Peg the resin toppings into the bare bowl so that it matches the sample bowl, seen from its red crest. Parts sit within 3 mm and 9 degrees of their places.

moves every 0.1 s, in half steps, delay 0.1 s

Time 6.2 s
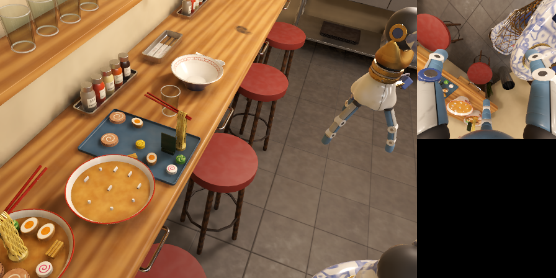C543 R601629402500600500493500400142t500418647i571541647m429541647e648577338

hold
B502497500
B506491500
B511481500
B516472500
B522463500
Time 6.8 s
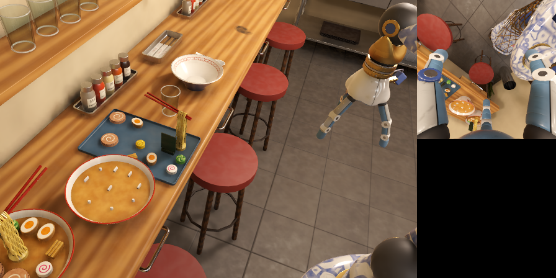C543 R598629408500600500493500400142t500418647i571541647m429541647e646577342

B526456500
B530450500
B532446500
B534443500
B535442500
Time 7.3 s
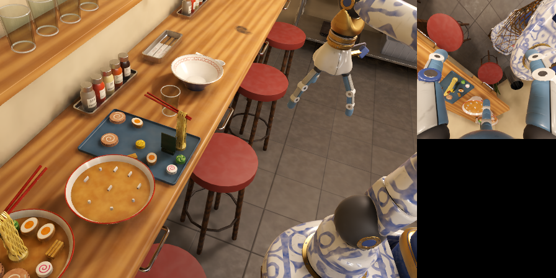C543 R584629435500600500493500400142t500418647i571541647m429541647e633577367

B534443500
B532445500
B530449500
B527454500
B523461500
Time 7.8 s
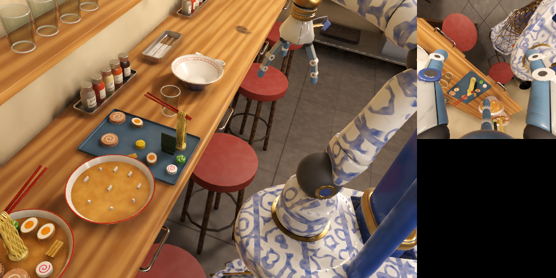C543 R569629465500600499493500400142t500418647i571541647m429541647e617577398

B518470500
B513479500
B507488500
hold
hold
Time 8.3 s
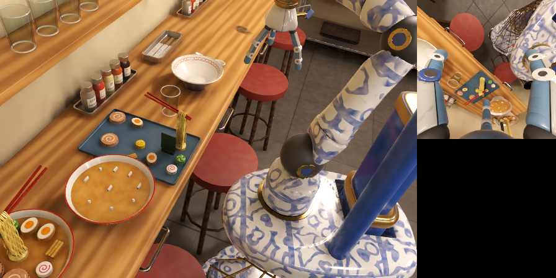C543 R562629478500600499493499400142t500418647i571541647m429541647e610577413

hold
hold
hold
hold
hold
hold
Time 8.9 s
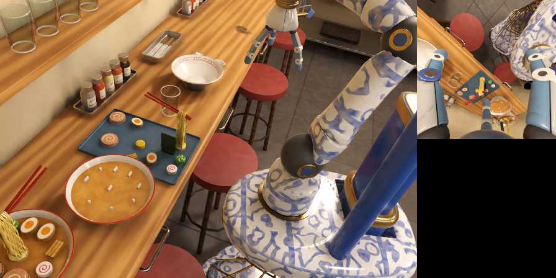C543 R563629477500600500493500400142t500418647i571541647m429541647e610577413

R484500495t500505500i495497500m505497500
R464500486500498500500t500511500i491495500m509495500
R431504474500496500500t500512500i490494500m510494500
R404514463500494500500t500510499i491495499m509495499
R382536456500494500500t500507500i491495500m509495500
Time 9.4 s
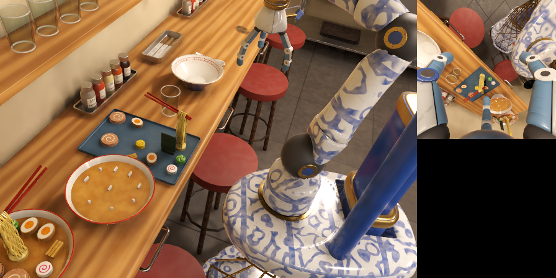C543 R552629473501600500495500400125t500430647i561535647m439535647e606576413

R376560452501494502500t500505500i490495500m509495500
R373584451499492503500t500505500i490494500m510494500
R373602451499492503500t500506500i490494500m510494500
R379602453501494502500t500507500i490494500m510494500
R390590458502494504500t500508500i490494500m510494500
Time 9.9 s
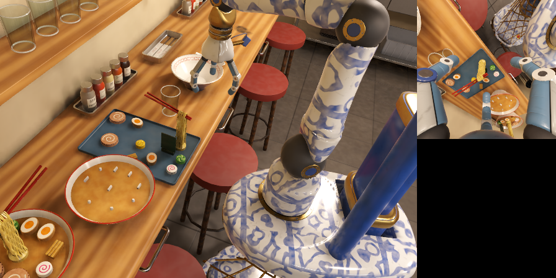C543 R519650461502600499502499400097t500439647i547527647m453527647e584571413

R421568470t500508500i490494500m510494500
R451548482500498504500t500509500i491495500m509495500
R478528491t500509500i496497500m504498500
R493514499t500509500i497498500m504498500
R501506502t500507500m501499500
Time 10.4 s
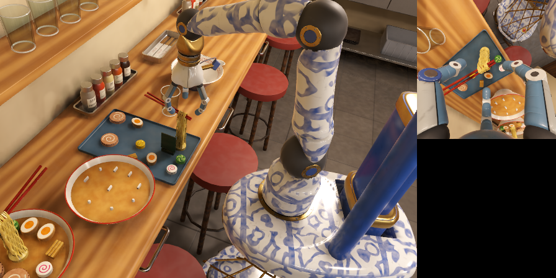C543 R504664455501600500504500400071t500452647i535520647m464521647e563572409

R501504502t500507499i488493497m512493497
R500502500t500502500i499500500m501499500
Rt500502500i498499500m502499500
Rt500502500i505503501m495503501
hold
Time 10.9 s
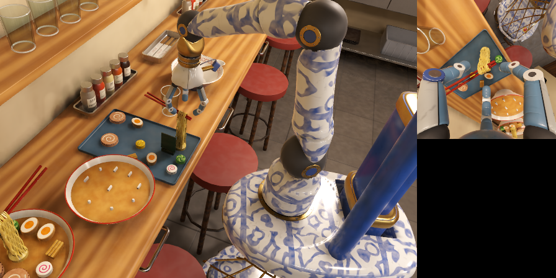C543 R504665455500600500504500400059t500459647i531518646m469518646e563572409

R500504500t500502500
R500530500
R502558499
R500568500502500499500
R501564502
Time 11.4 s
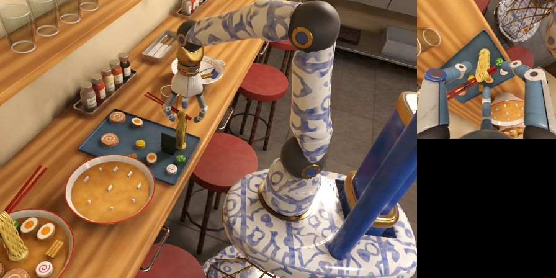C543 R504673455500600500504500400062t500461646i534519646m466519646e560573409

R503552501
R502540499
R500526500
R500516500
R500508500
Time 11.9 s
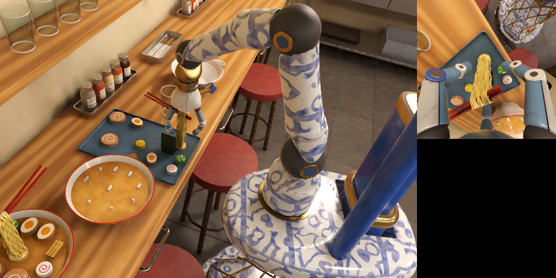C543 R504684455501600500504500400062t500461646i534519646m466519646e551575409

R500502500
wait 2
Rt500505500i496498500m504498500
hold
Rt500505500i496498500m504498500
Rt500505500i496498500m504498500
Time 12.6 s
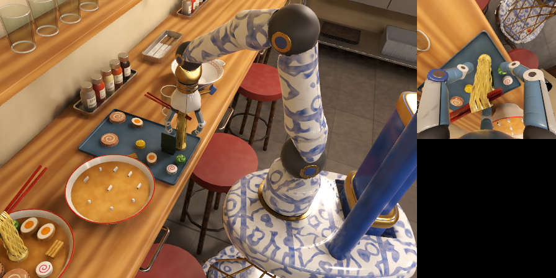C543 R504685455500600500504500400055t500465646i531518646m469518646e551575409

Rt500505500i496498500m504498500
Rt500505500i496498500m504498500
Rt500505500i496498500m504498500
Rt500505500i496498500m504498500
Rt500505500i496497500m504497500
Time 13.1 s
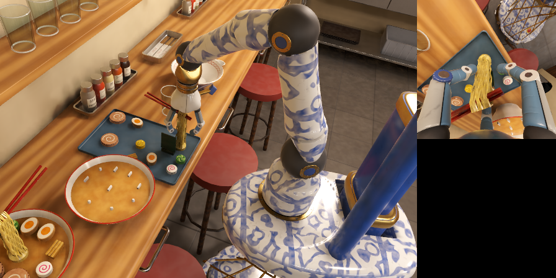C543 R504685455500600500504500400042t500473646i526515646m474515646e551575409

Rt500505500i496497500m504497500
Rt500505500i496497500m504497500
Rt500505500i496498500m504498500
Rt500505500i496498500m504498500
Rt500505500i496498500m504498500
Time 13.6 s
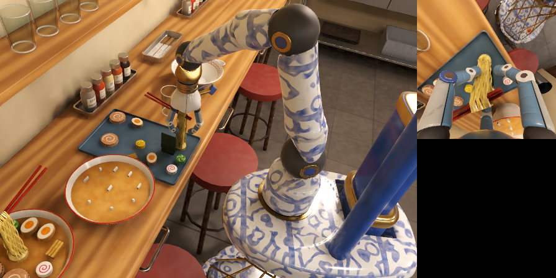C543 R504685455500600500504500400028t500480646i520511646m480512646e551575409

Rt500505500i496498500m504498500
Rt500505500i496498500m504498500
Rt500499500i496498500m500499500
Ri496497500
Ri496497500m500500499
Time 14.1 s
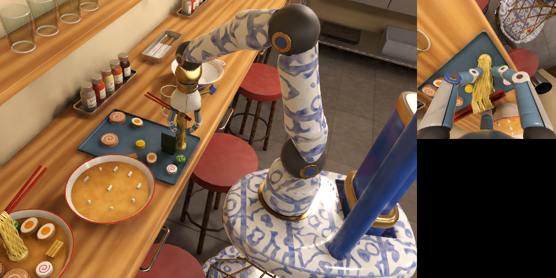C543 R504685455500600500504500400020t500484647i515509647m482510647e551575409

Ri496497500
Ri495498500
Ri495498500
Ri499500499
Rt500505498i495497497m505497498
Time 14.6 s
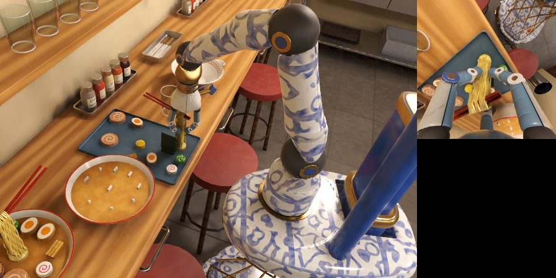C543 R504685455500600500504500400016t500482647i509505647m483511646e551575409

Rt500507497i494496495m507495497
Ri494496496
Rt500506497i493496496m508495496
Rt500507497i492495496m509494496
Rt500508496i491495495m510494495
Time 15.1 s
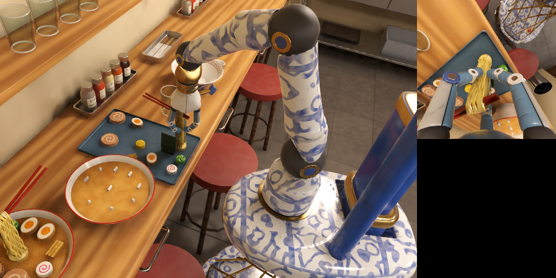C543 R504685455500600500504500400012t500484646i507504645m484510646e551575409

hold
Rm510493495
R500496500t500509496i491495494m511493494
R500490500
R509480505502514504500
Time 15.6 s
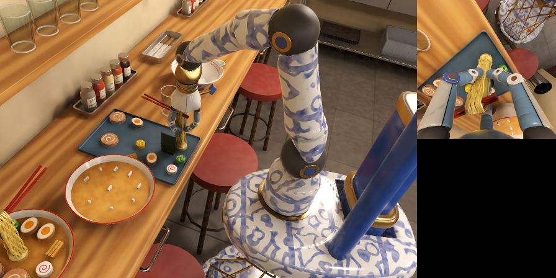C543 R504685455500600500504500400011t500485646i506504645m485510646e551575409

R525468514506540508500m512492494
R537466522510558511500i491495494
R540476522511564513500t500511495i489494493m513491492
R531490518507550510500m514490492
R516502510504526504500
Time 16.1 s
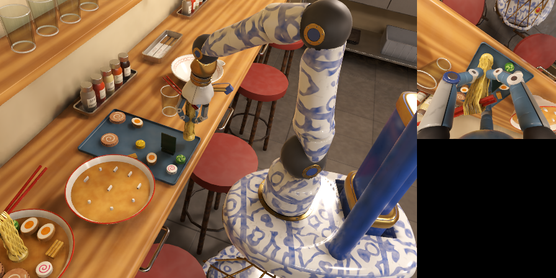C543 R511678460493599509463506407010t500485646i506504644m485510645e565572410

R504508503
R499508498
R500506500
hold
hold
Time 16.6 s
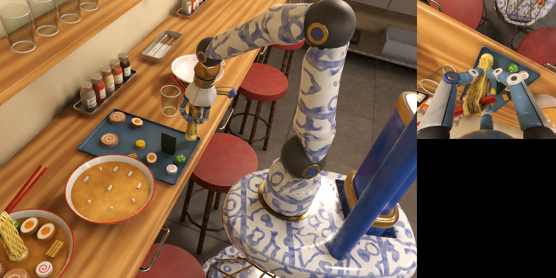C543 R512680461493599510457506410010t500485646i506504644m485510645e567572410

hold
R499506498502504504500
R498512496504506503500
R500516496503504501500
R501518497
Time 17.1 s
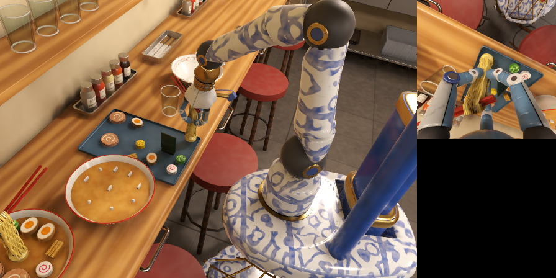C543 R512682460493599512455507411010t500485646i506504644m485510645e567572410

R501516502
R501512502
Ri489495494m513489492
hold
R500500500
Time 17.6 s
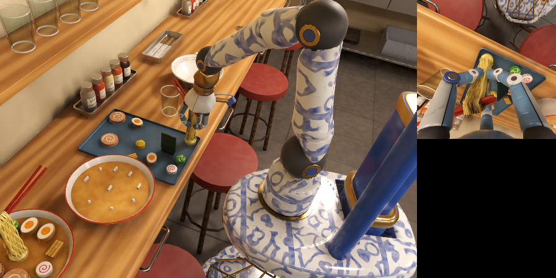C543 R512685460492599512454507411010t500485646i506504644m485509645e563572409

hold
Rt500509496i492496496m511492494
R500502500t500503499i497499499m504497499
R500504500t500499500i501500500m499500500
Rt500499500i501501500m499501500
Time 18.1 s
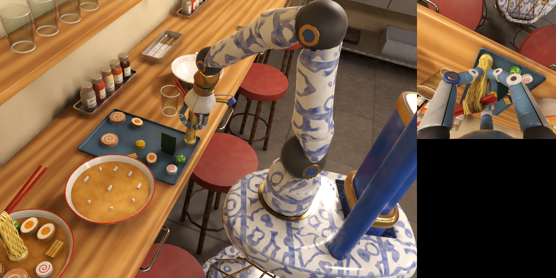C543 R512686460492599512454507411012t500484646i506504645m484510646e563572409

Rt500498499i502501499m499501499
Rt500498499m498501499
R500498500t500494500i507504500m495502500
R500494500t500489501i516509502m490505501
R500490500t500484501i520512502m486508501
R500486500t500482501i521512502m483510501
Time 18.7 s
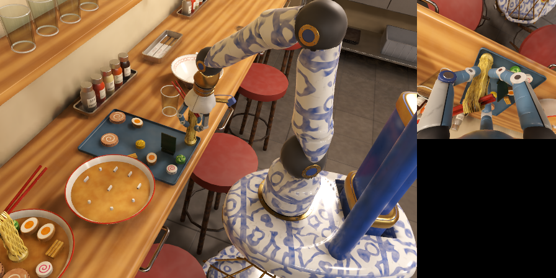C543 R512685460492599512454507411026t500477646i513508645m479512646e563572409

R500480500t500484500i518510501m485509500
R500470500m491505500
R500460500m497502500
R500446500
R497430499
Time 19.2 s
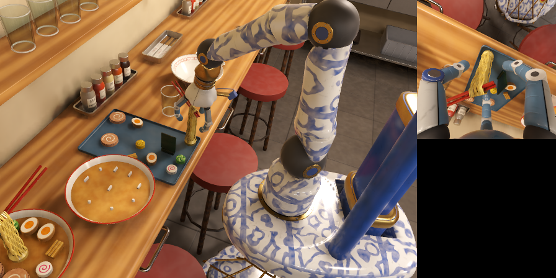C543 R512678460492599512454507411071t500456647i537521647m461523647e570571411

R483414506499492498500
R464408513498482496500
R428430527498464492500
R396460538496448488500e341520463
R372492543496436487500e310546476
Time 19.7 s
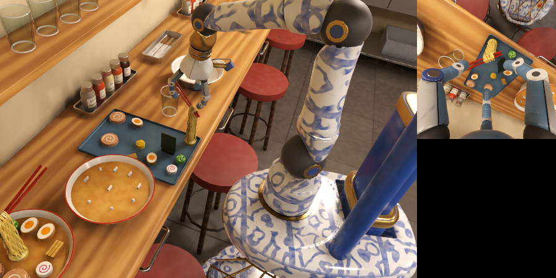C543 R505658463493599511467508406072t500456647i537521647m462523647e571571411

R367520546495432489500e323566512
R372560548492432493500e348580544
R382592545491438495500e373588559
R412614535495454498500e408580552
R446620522496472502500e437564536
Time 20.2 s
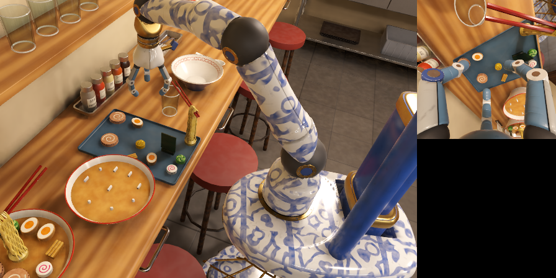C543 R472666475500600501525501403072t500456647i537521647m462523647e527589415

R476610510499486503500
R493596504
R500572500
R500550500
R500528500
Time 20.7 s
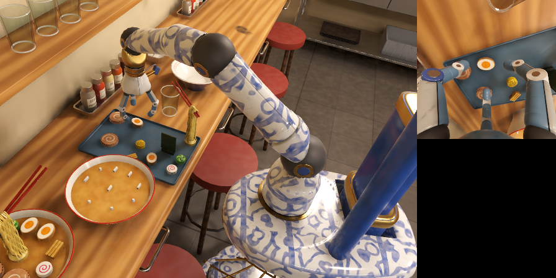C543 R465692478501600500538499407072t500456647i537521647m462523647e516601422

R500516500
R500508500
hold
hold
hold
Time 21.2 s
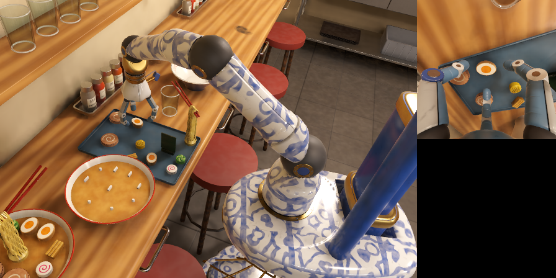C543 R465697478500600500538500407072t500456647i537521647m462523647e515602422

R500500500500504500500t500506500i495497500m505497500
R501502502500508500500t500511500i490494500m510494500
R501502502500508500500t500512500m510494500
R500502500500508500500t500504499i494497498m506496498
R500506500t500501500i498499500m501499500
R500512500t500502499i497499499m502498499
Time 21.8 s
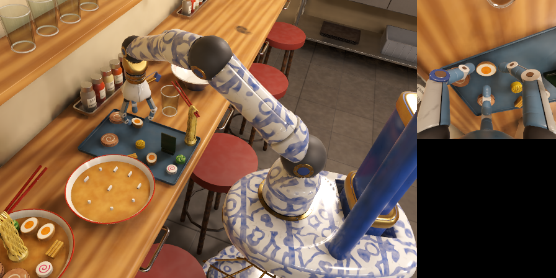C543 R465697478500600500532500405050t500467647i528516647m471517647e514603422

R500518500t500508498i492495498m508495498
R500522500t500501500i499500500m501500500
R500520500t500504499i494496498m506497498
R501514502t500497502i504502502m497502502
Ri503502501m498501501
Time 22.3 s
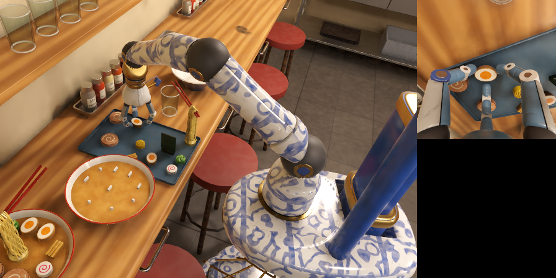C543 R465702478500600500532500405042t500470646i524514645m475515645e513604423

R500502500
hold
hold
Rt500504499i498499500m502499500
Rt500506499i496497500m504498500
hold
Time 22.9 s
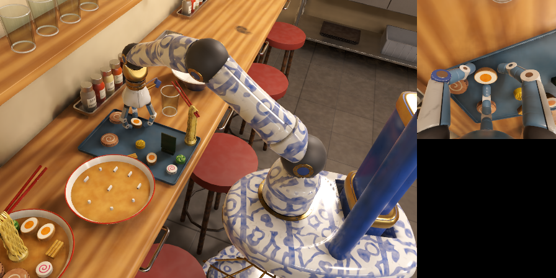C543 R465703478500600500532500405046t500469647i527516646m473516646e513605423

Rt500505500i496497500m504498500
Rt500504500i496498500m504498500
Rt500504500i496498500m504498500
Rt500501500i499500500m500499500
Rt500503499i495497498m505497498
Rt500506497i491495496m509495496
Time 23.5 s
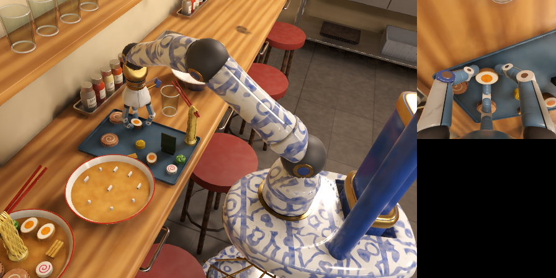C543 R465703478500600500532500405035t500476647i522513647m477513647e513605423

Rt500509497i489494495m511493495
hold
Rt500507497
Rm511494495
hold
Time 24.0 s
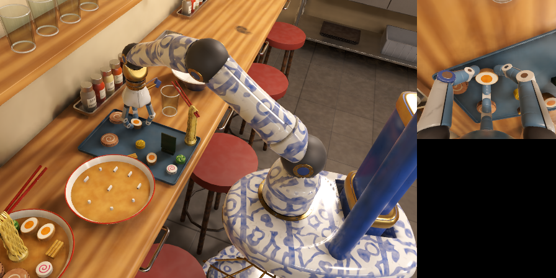C543 R465703478500600500532500405032t500477646i520511646m478513646e513605423

hold
R503492483500508500500
R504484458500520500500e505482462
R507470420500540500500e515468430
R508456386500558500500e530454407
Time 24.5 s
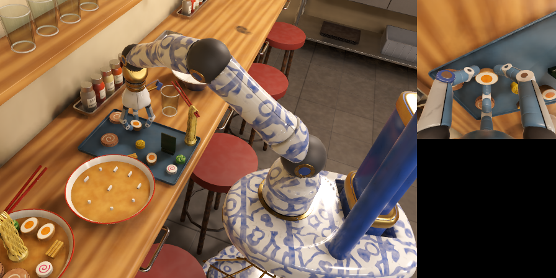C543 R465701472500600500522500402032t500477646i521511646m479513646e514603419

R513438364500568500500e547446396
R515422354500572500500e562446396
R514416352500574500500e572452402
R514422352499574498500e573462413
R514446357499572498500e562476422
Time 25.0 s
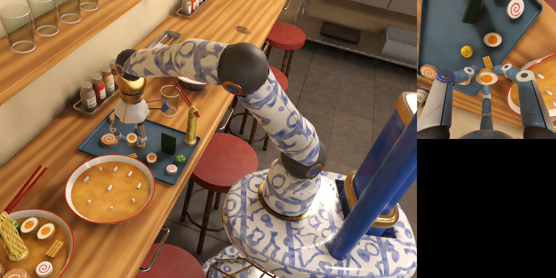C543 R468683435499600502459501409032t500477646i521511646m479513646e528589393

R512476371499566498500e549490431
R508500404499548498500e526502449
R506516439499530498500i490497496m510493496e510508466
R502520472497514499500e498508483
R501518493
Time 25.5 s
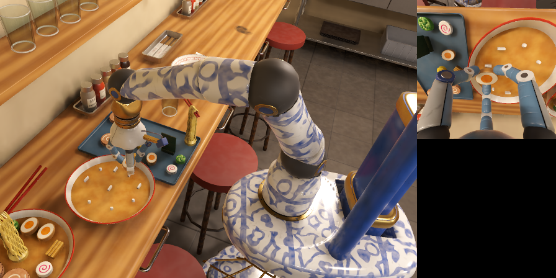C543 R471680410500600503423502436032t500477646i520511646m478513646e539586377

R500514500
R500508500500500500500
hold
R500500500
hold
hold
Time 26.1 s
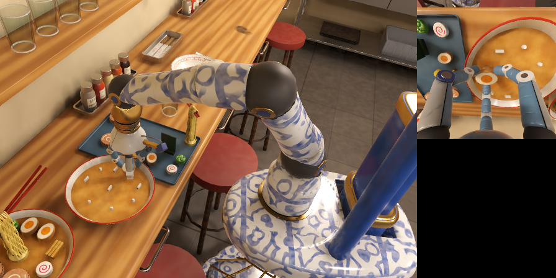C543 R471682410500600502423501436032t500477646i520512646m478512646e538587376

R503508501
R504516503498498501500
R501516502
R501512502i491495497m512494495
R501510502
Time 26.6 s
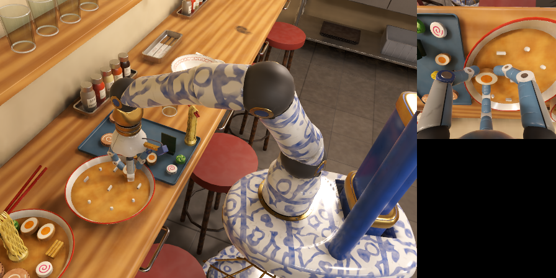C543 R471685410500600501423501436032t500477646i520512646m478512646e537588376

R500510500
hold
hold
hold
R500502500t500503499i495498498m506497498
R500506500t500499500i499500500m501500500
